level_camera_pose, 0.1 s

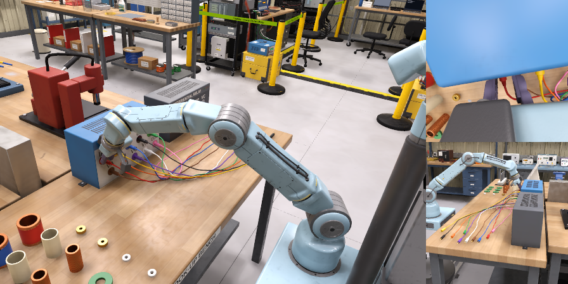R -321 598 886, -41 88 25, 53 1 85, 22. Camera 1596, 3 50 87, 100 -6 0
R420649472459588525553501585022

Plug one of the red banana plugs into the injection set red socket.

R427645474461587530561501579022
